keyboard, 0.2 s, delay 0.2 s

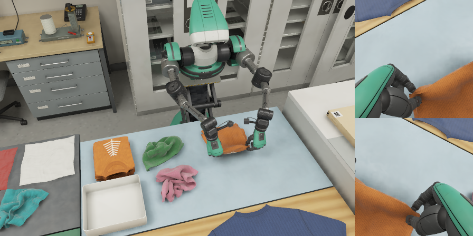R 210 1218 949, 15 87 46, 22 42 -88, 0, tips 16 39 124, 16 56 125, 7 45 63, -11 42 56, -22 41 51. L 367 1219 983, -34 88 34, -21 -42 88, 0, tips 17 -41 123, 16 -56 125, 6 -45 63, -10 -43 56, -22 -42 51. Base. Camera 2077, 0 71 70, 100 1 0

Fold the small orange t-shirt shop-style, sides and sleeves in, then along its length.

R> f2 i1 L> f2 s1
